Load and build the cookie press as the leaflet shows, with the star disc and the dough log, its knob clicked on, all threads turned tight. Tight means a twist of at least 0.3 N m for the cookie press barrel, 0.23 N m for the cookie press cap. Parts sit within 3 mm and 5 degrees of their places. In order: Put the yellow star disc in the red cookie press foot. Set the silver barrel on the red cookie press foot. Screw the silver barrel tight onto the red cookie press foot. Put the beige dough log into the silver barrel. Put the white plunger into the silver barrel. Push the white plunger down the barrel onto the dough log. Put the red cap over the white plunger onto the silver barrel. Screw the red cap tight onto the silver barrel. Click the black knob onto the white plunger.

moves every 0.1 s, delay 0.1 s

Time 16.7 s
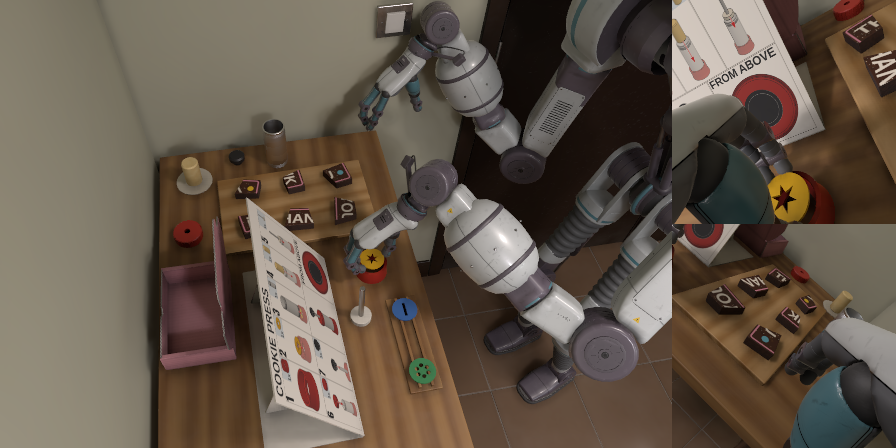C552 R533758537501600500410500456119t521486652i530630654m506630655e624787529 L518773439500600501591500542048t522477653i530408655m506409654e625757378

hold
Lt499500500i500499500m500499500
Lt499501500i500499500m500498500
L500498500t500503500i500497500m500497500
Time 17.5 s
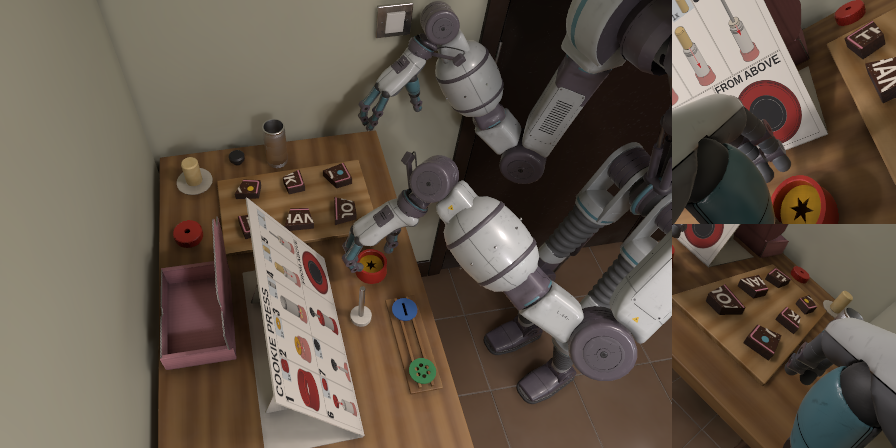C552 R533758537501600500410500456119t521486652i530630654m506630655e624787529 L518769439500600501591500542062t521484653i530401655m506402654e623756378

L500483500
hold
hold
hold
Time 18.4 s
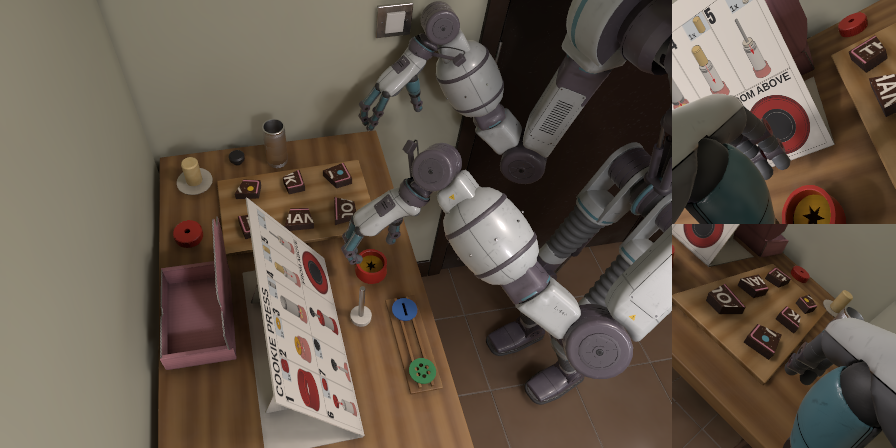C552 R534758538501600500410500457119t521486652i530630654m506630655e625787529 L518762439500600501591499542066t521485653i530399655m506399654e621754377

B489521488
B487525485
B485529483
B484533481
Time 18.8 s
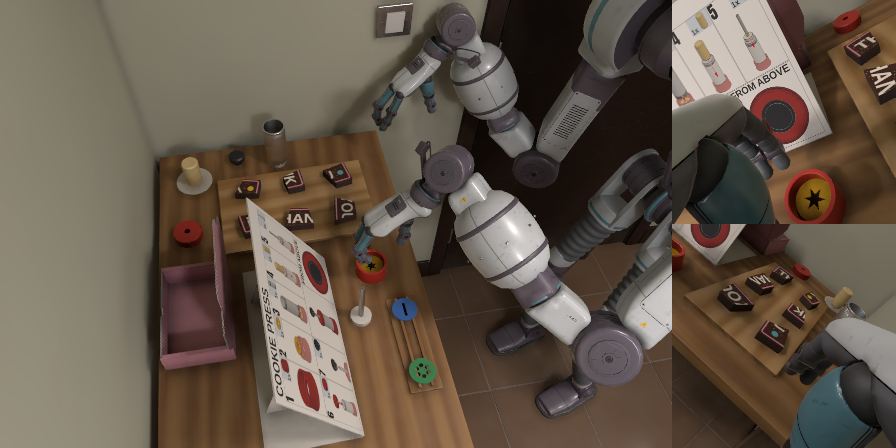C552 R544758536501600500409500460119t521486652i530630654m506630655e634787525 L524762439500600501592500539066t521485653i530399655m506399654e625754374

B483536480
B482537479
B481539478
B480540477
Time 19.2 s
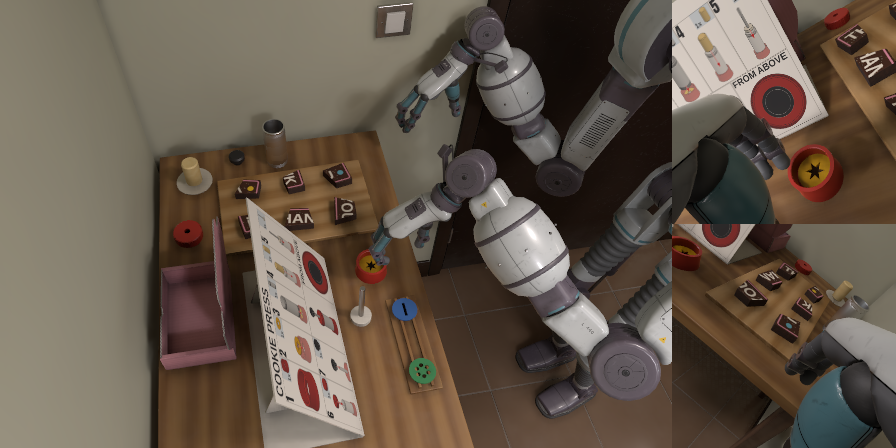C552 R559758534500600499406500465119t521486652i530630654m506630655e649787517 L535762437500600501594500533066t521485653i530399655m506399654e631754367

B480540476
B480539477
B481539478
B482537479
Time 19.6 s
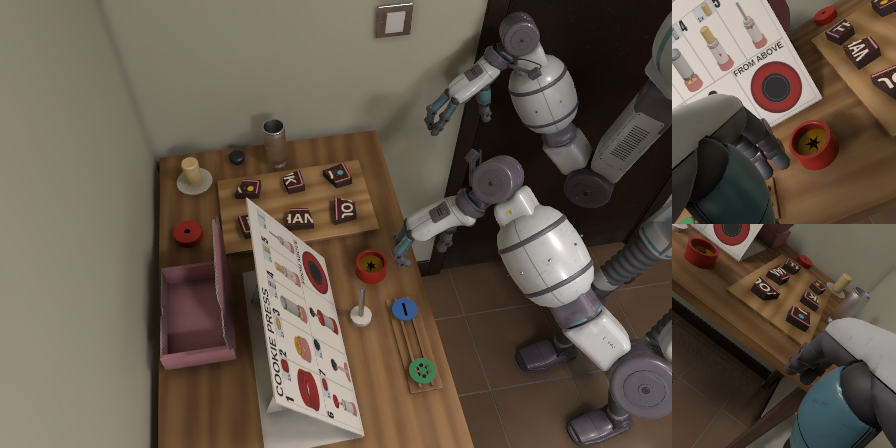C552 R577758530500600499404500471119t521486652i530630654m506630655e666787507 L546762435500600501596500527066t521485653i530399655m506399654e638754358

B483535480
B484532481
B486528483
B488524486
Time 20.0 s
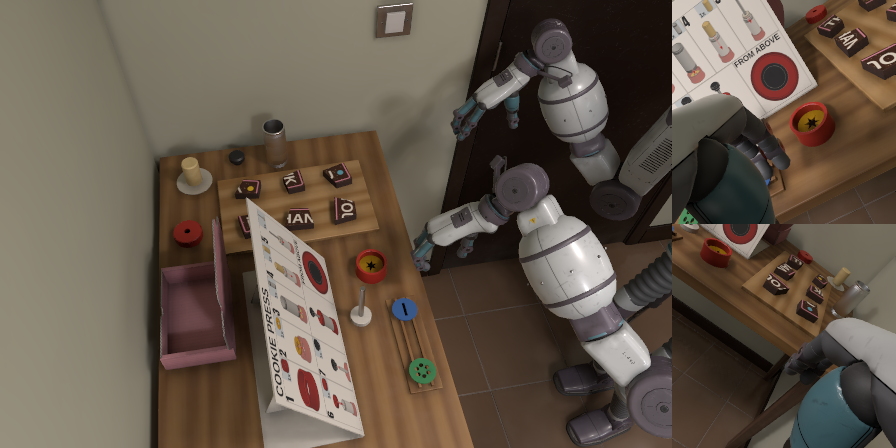C552 R593758525500600500403500477119t521486652i530630654m506630655e680787498 L557762432500600501598500521066t521485653i530399655m506399654e643754350

B490520489
B492516491
B494511493
B497506496
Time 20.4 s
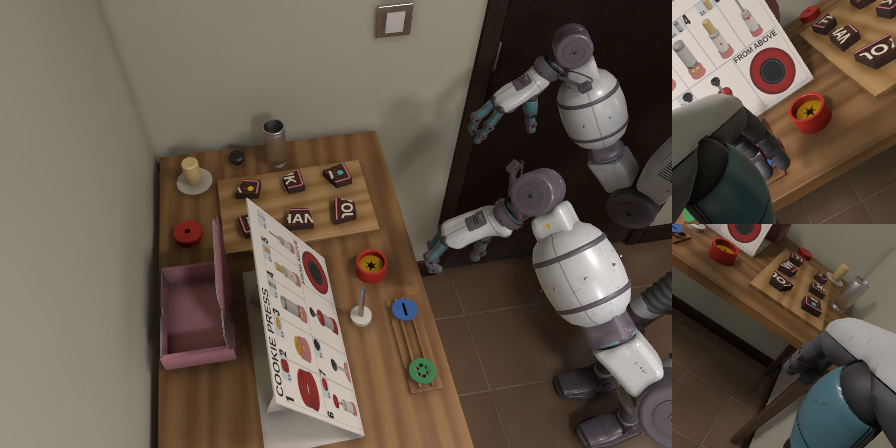C552 R603758521500600500402500480119t521486652i530630654m506630655e689787491 L563762430500600501598500518066t521485653i530399655m506399654e647754345

hold
hold
hold
hold
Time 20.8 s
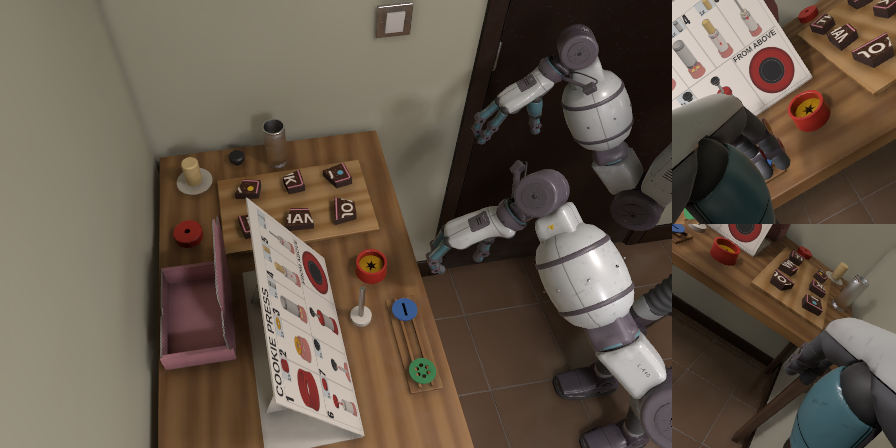C552 R604758521500600500402500481119t521486652i530630654m506630655e689787490 L564762431500600501599500517066t521485653i530399655m506399654e647754345

hold
R490498500500501500500t500501501i500499501m500498500e499499512
R476497501500502500500t500505501i500495501m500495500e496497527
R460495502500504500500t500508501i500492501m500492500e492493544
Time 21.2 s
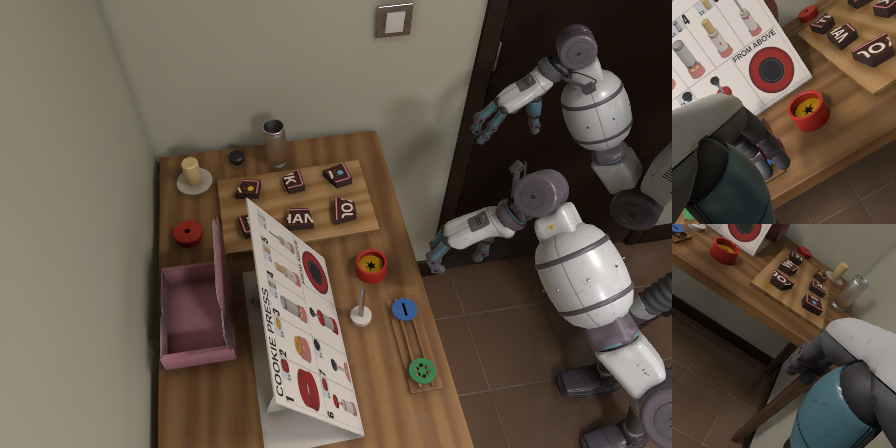C552 R603758521500600499402500481119t521486652i530629654m506630654e689787492 L564762430500600501599500517066t521485653i530399655m506399654e647754345

R450493502500505501500t500511501i500491500m500490500e488488556
R444491502500505501500t500512501i500495499m500489500e481483558
R443492502499506501500i500497498m500489500e470483539
R442491502499506502500i500496499m500489500e460485516
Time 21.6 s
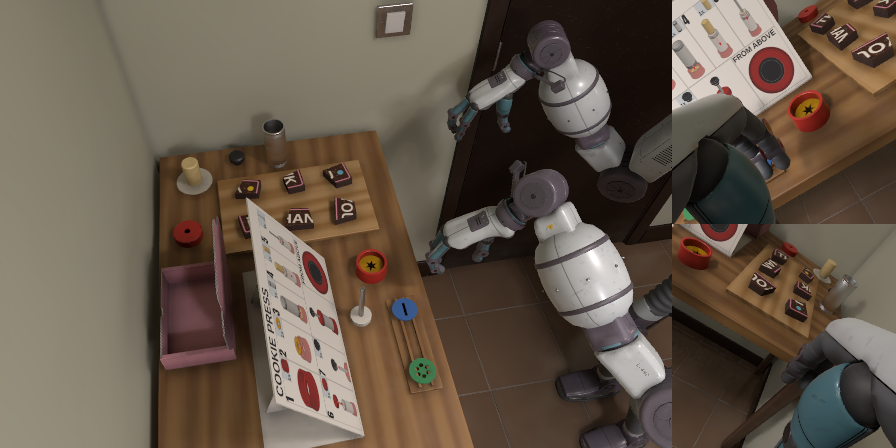C552 R584755522502600500401502488099t521498655i530616656m506618654e683782513 L563762431500600501599500517066t521485653i530399655m506399654e647754345

R442491501500506502500t500501498i500493499m500489500e455487502
R442490500500506502500t500505499i500491500m500495500
R442490501500506501500t500508500i500496500m500495500
R442490502500506501500t500504500i500495500m500498500
